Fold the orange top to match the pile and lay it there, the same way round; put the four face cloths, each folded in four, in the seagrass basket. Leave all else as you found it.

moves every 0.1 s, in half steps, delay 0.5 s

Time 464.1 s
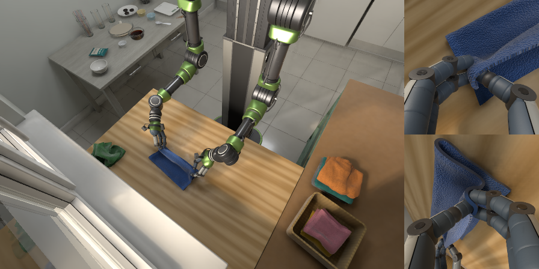C558 R428746386511583446517552583000t500494642i512506644m488506644e479689495 L473747347436567464471523593000t500507642i512494645m488496644e562689421

hold
hold
R501494503 L502494501
R499488502501502498500 L500488500
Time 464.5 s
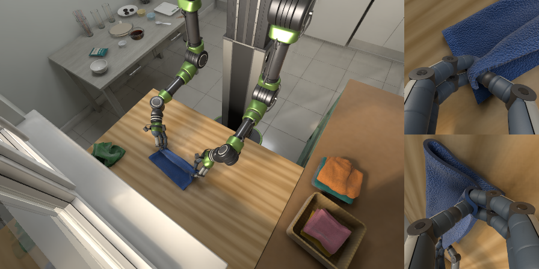C558 R428749386510583446517552584000t500494642i512506644m488506644e479689495 L473749348436567463472523593000t500507642i512494645m488496644e562689421

R498482499500502494500 L499482497502500501500
R497476497500502492500 L497476497
R495470494500502487500 L495472494504498501500
R495466494500502485500 L496468492506498500500
R494462494500502485500 L494466492506498500500
R492460491500502485500 L493464489506498500500
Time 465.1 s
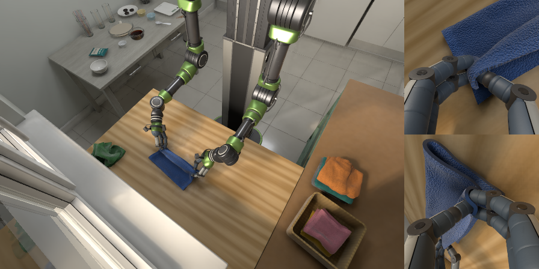C558 R428749386510583446517552584000t500494642i512506644m488506644e479689495 L473749347436567463472523593000t500507642i512494645m488496644e562689421

R489462488500502485500 L491466489506498500500
R488462486500502485500 L490466484506496500500
R486464483500502485500 L488468484
R485464481501504484500 L487468481506498502500
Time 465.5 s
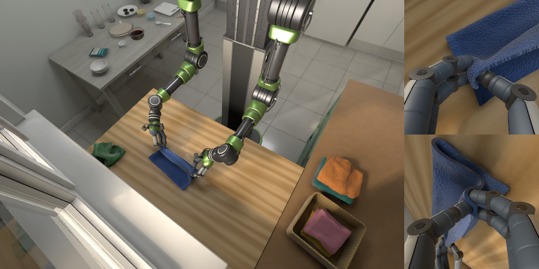C558 R428745386515583446521551583000t500494642i512506644m488507644e479689494 L472745347436568464471521593000t500507642i512494645m488496644e561688420

R485466481501504484500 L487470481506498500500
R484466478501504484500 L486470479506498500500
R482468478500502485500 L484474478506496500500
R481470475500502485500 L484476478
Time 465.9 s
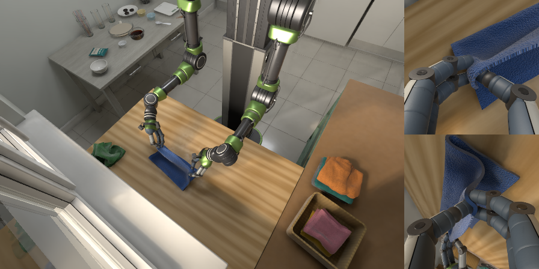C558 R426739384521581446526549583000t500494642i512506644m488507644e477689492 L471739345437570466470518594000t500507642i512494645m488496644e560688418

R479474473500502485500 L483478476506498502500
R480478471500502485500 L483480476506498500500
R478480470500504485500 L482482471506498500500
R477482468500504485500 L482486471506496500500
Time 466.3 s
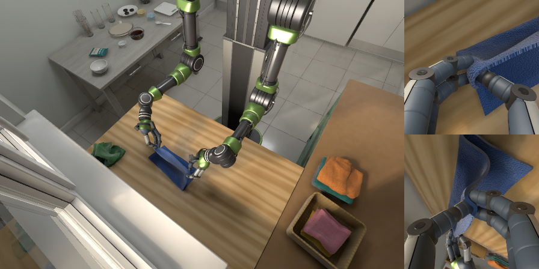C558 R424733380528579446532545583000t500494642i512506644m488507644e473689488 L468734341437571468468515594000t500507642i512494645m488496644e557687414

R477488468501504484500 L480490471
R475490467500502485500 L479492473506498502500
R475494467500502485500 L479494473506498500500
R476496469500502485500 L482496471506498500500
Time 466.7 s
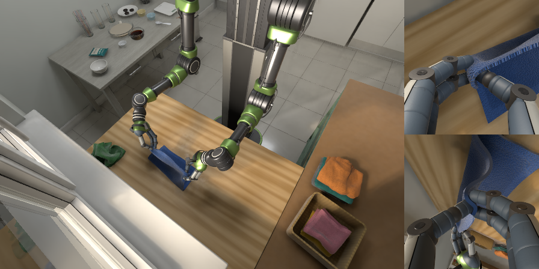C558 R420729376534577446537542583000t500494642i512506644m488507644e468688483 L465731337437571469467511594000t500507642i512494645m488496644e554686410

R478498470500502485500 L483498474504498499500
R481498475500502487500 L486498477504498501500
R483498480499502491500 L488498484
R488498486500502494500 L492498487502498501500
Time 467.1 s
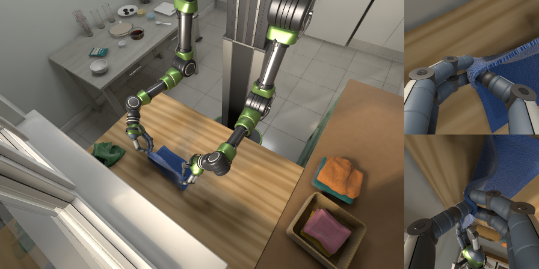C558 R416726370540574445542538582000t500494642i512506644m488507644e462687477 L462729332438573470465508593000t500507642i512494645m488496644e551684404

hold
hold
L500498500
R502498501
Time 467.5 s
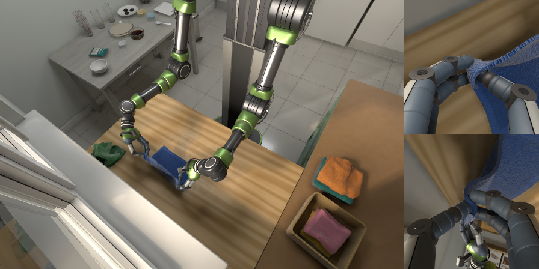C558 R412726364545570445546534582000t500494642i512506644m488507644e456685471 L458729327438574472464505593000t500507642i512494645m488496644e547682399

hold
hold
hold
hold
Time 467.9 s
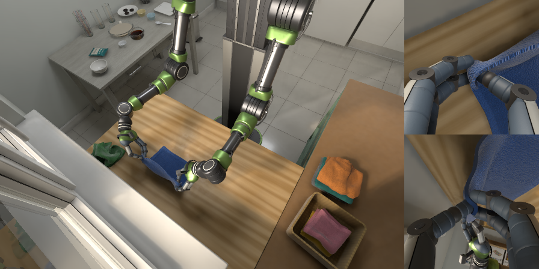C558 R411726363547569445548533581000t500494642i512506644m488507644e454684469 L457729326438574472463504593000t500507642i512494645m488496644e546681397

R505500506 L505498506
R506500508498502499500 L506498508
R510502514 L508500513
R512502516497502501500 L510500514498502499500
R515502519497502501500 L513502519496502501500
R516504522497504503500 L515502519
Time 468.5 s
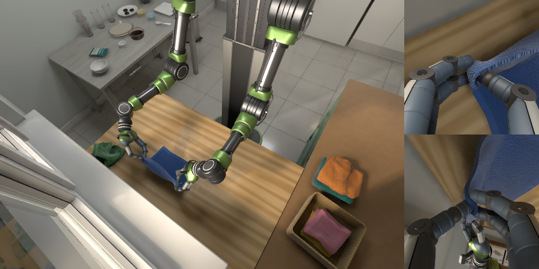C558 R411726362547569445548533581000t500494642i512506644m488507644e454684469 L457729326438574472463504593000t500507642i512494645m488496644e546681397

R517506524497504503500 L517506524496502501500
R521508527497504503500 L517504524496502501500
R521508527495504503500 L519508527496502499500
R521510527495504503500 L519508527494502500500
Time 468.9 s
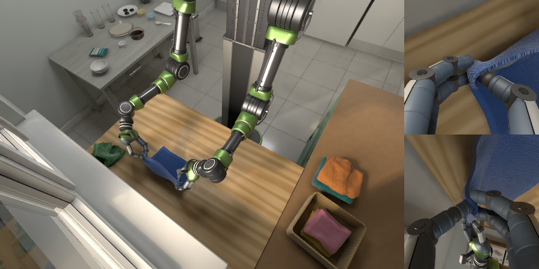C558 R412727364546569444549534581000t500494642i512506644m488507644e456685471 L458729327438574472464505593000t500507642i512494645m488496644e547682398

R521514527495504503500 L519512527
R521514527497504503500 L519512527494502500500
R521516527497504503500 L519514525494502500500
R521516526497504503500 L517514524494504500500
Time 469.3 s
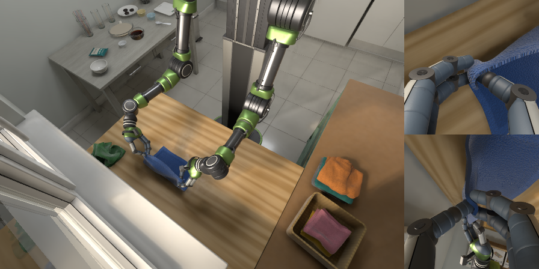C558 R414728367544568442550536579000t500494642i512506644m488507644e460686475 L461730330438573471465507593000t500507642i512494645m488496644e549684402

R521520526495504503500 L517516524
R519520525495506503500 L516516524496502501500
R517522524494506505500 L518516522494502500500
R517522524 L518518522494502500500
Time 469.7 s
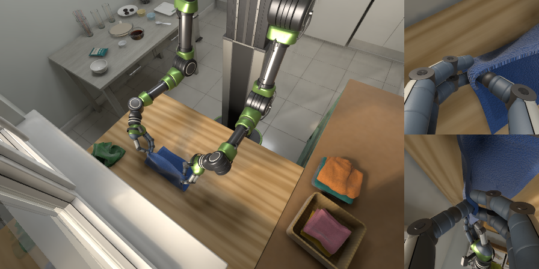C558 R418730372541567439551539577000t500494642i512506644m488507644e465688480 L463732334438572470466510593000t500507642i512494645m488496644e552685407

R518522522496504505500 L516518522494502500500
R518524522497504503500 L516522522494502498500
R517526520494506505500 L514522521494502500500
R515526519495506503500 L514524521494504500500
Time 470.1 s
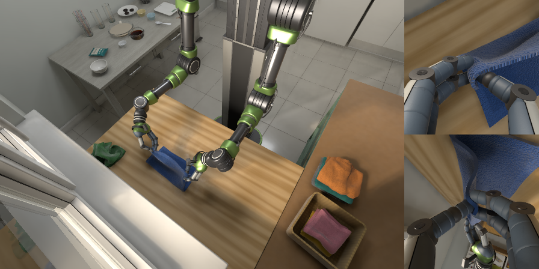C558 R421733376538567436552541575000t500494642i512506644m488506644e469689484 L466735338437571469467512594000t500507642i512494645m488496644e555687411

R515528519495506503500 L513524519
R513528519495506503500 L513524519494504498500
R514530517496504505500 L512524516494502498500
R512528514496504505500 L512524516494502500500
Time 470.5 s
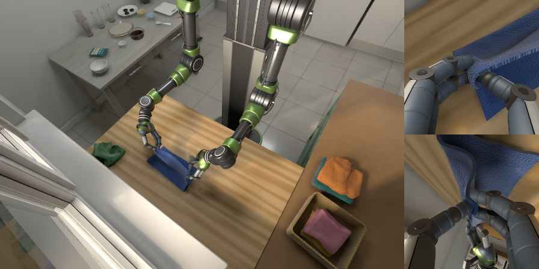C558 R423737379535566434553544572000t500494642i512506644m488506644e473689488 L469738342437570467468516593000t500507642i512494645m488496644e558688415

R510526514497504503500 L510522514496502501500
R510524514495504503500 L510522514496502501500
R509522511 L509520511
R508520509497504503500 L507518511496502501500
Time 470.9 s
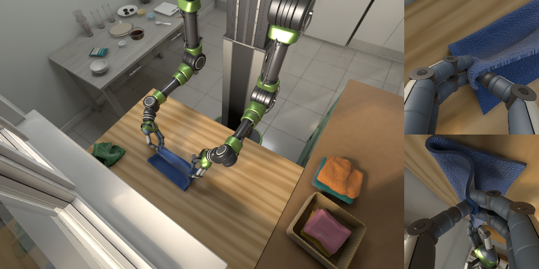C558 R426742382532565431555547569000t500494642i512506644m488506644e476689492 L471742345436569466470519594000t500507642i512494645m488496644e560688418

R505516506 L504514508
R505514506 L505510506
L503506503498500499500
hold
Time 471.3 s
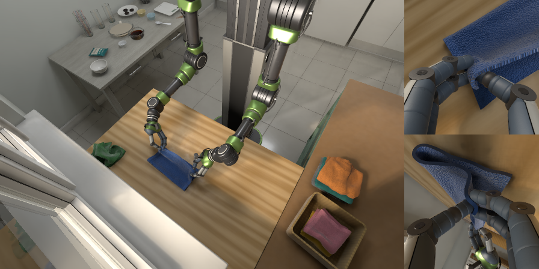C558 R427746384529564429555550567000t500494642i512506644m488506644e478689493 L473746347436568464471522593000t500507642i512494645m488496644e561689421

hold
hold
hold
hold
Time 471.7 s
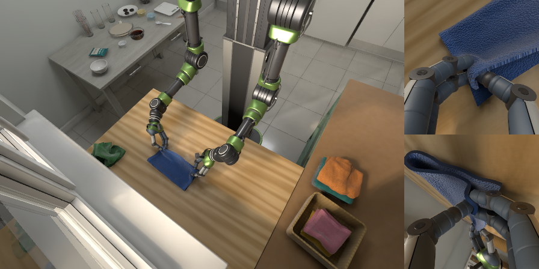C558 R428749385527564428556551565000t500494642i512506644m488506644e479689494 L473749348435567464472523593000t500507642i512494645m488496644e562689422

R498496499t500512494m500490496 L501498498t500486493i500512495
R497494497t500505498i500496498m500496499 L501498496t500493497i500505498m500504498
R495492494t500493502i500506501m500506501 L504496493t500505501i500495500m500493501
R495492494t500489503i500509502m500509502 L504496493t500509503i500492502m500490502
R495492494t500484504i500514502m500514502 L504496493t500515503i500486502m500484502
R495492494t500490503i500508502m500509502 L502496492t500509503i500491502m500490502
R495492494t500492501i500508501m500508501 L504496493t500509501i500491501m500491501
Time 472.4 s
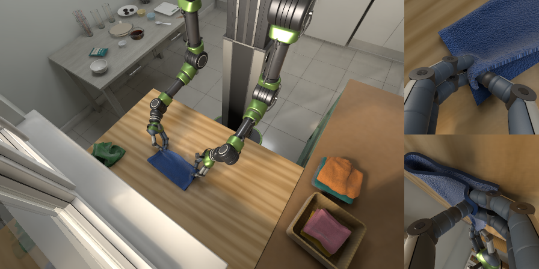C558 R428750386527564428556551565000t500494642i512506644m488506644e479689494 L474749348436567463472524593000t500507642i512494645m488496644e562689422

R497492497i500504500 L504496493i500495500
R497492503 L509496497
R498494514 L514496502
R497494522 L520494509
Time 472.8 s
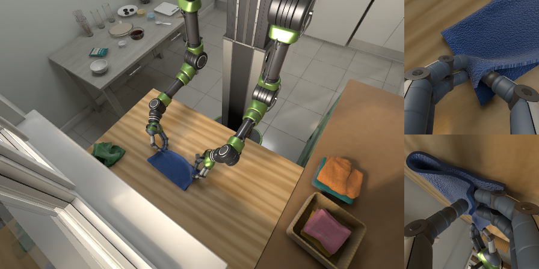C558 R427749385527564428556551565012t500485644i512514646m488514646e478689493 L474749347436567463472524593011t500515645i512487646m488487646e562689421

R497494529 L524492512
R497492530 L524490512
R497492530 L526492512
R495494528 L524492512
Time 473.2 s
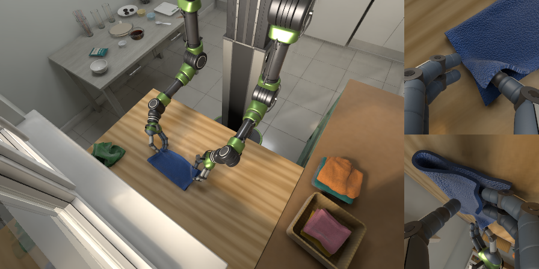C558 R426748384526564428556551565027t500477646i512521647m488522647e478689493 L474749346436567463472524593027t500523646i512479647m488479647e562689420

R497494524 L520494510
R495494517499496504500 L515492507502500501500
R494492511501490509500i500501500 L512492502503498499500i500499500m500499500
R492488506503484516500 L511488499505496497500
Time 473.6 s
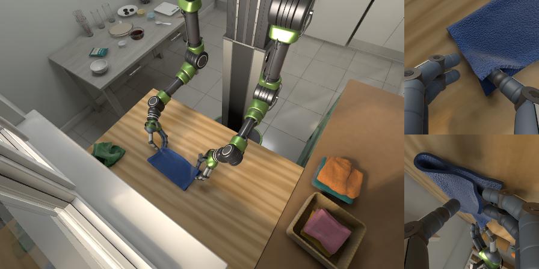C558 R426747388526564427556551565028t500477645i512522647m488522647e480689495 L478748347436567463472524593028t500524646i512478647m488478647e563689423

R491484503504478520500t500499500m500501500 L511484497507496498500t500501500
R489482503505472525500 L514480496509496499500i500499500m500499500
R487478502506466529500i500501500 L516476495509496499500t500502500i500499500m500498500
R486478504507464532500t500499500m500501500 L518476495511494497500i500499500
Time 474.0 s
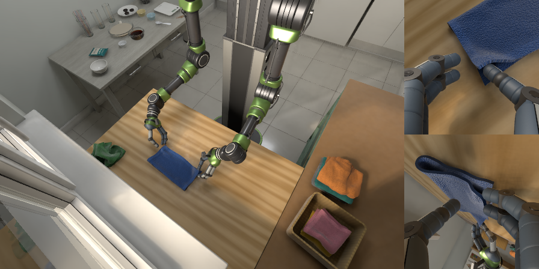C558 R425746392527564428555552566028t500477645i512522647m488522647e482689496 L481747348436567463472524593028t500524646i512478647m488478647e565689426

R484476505507464532500t500499500i500501500m500501500 L518474497511494497500i500498500
R486478506507464532500 L518476497511494497500
R486476506507464532500t500499500i500501500m500501500 L518476497509494497500t500501500m500499500
R486476504507464532500 L518476495509494497500
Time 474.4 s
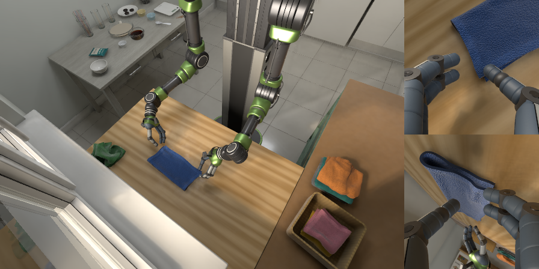C558 R424744392528568432542555572029t500476646i512523647m488523647e480689494 L483744348437569465470521593030t500524646i512477647m488477647e565689426

R486478504507464532500t500499500i500501500m500501500 L518476495510494495500t500502500i500499500m500498500
R486478504507464532500 L518474495512494495500
R486478506507464532500t500499500i500501500m500501500 L518476495511494497500i500498500
R486476506507464532500 L518476495511494497500
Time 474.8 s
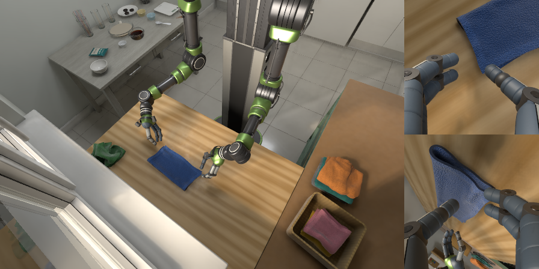C558 R421741393528575440516557580031t500475646i512524647m488523647e476689491 L486741347439572467468515593033t500526646i512475647m488475647e565689425

R486476504507464532500t500499500i500501500m500501500 L518476495509494497500t500501500m500499500
R488478505506466529500 L516476497509494497500
R489482503506470527500 L516480497509496499500i500499500
R492486504506476521500 L511482497507496498500m500499499
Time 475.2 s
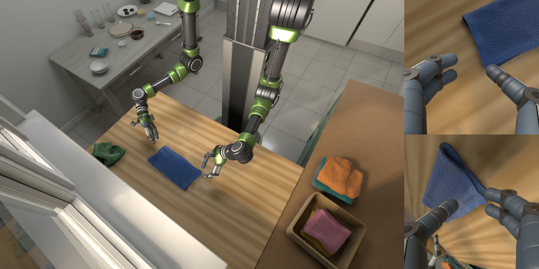C558 R418737394525583449488555583033t500474646i512524647m488524647e472689488 L489737346442576469465511593036t500527646i512474647m488474647e565689425

R493488502503482516500 L509486497
R497490503501488509500 L506490500503498499500
hold
hold
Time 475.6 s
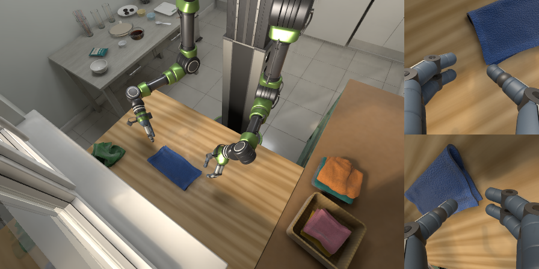C558 R416734395518588457462547580035t500473646i512525647m488525647e468688485 L492733345445579472461505592038t500528646i512473647m488473647e565689424

hold
R503500499502498501500 L505498497503498499500t500503499i500498499m500498500
R504500495504498501500 L508496494504498499500
R505500491505496504500 L512492489507494498500i500498500
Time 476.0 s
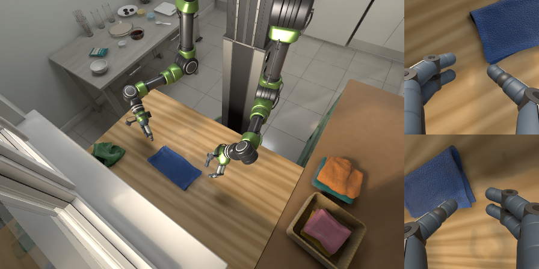C558 R414732395514591461448540576035t500473646i512525647m488525647e466688483 L493731345446580474460503592039t500528646i512472647m488472646e564689423

R506500489505496504500 L515490486509494497500t500501500
R506500487507494504500 L518486483510492495500
R507502485510492503500 L521484479512490495500
R507504483509490505500 L524482476512488495500
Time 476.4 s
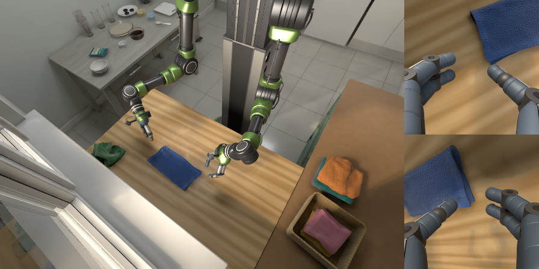C558 R414732395514591462447539575035t500473646i512525647m488525647e465688483 L494731344447580474459502591041t500530646i512472647m488471646e564689423

R507508483511490506500 L527484475514488494500
R510510482511490506500 L527482473514488494500
R509512484511490506500 L525482472514488494500
R510512482511490504500 L525482472514486494500
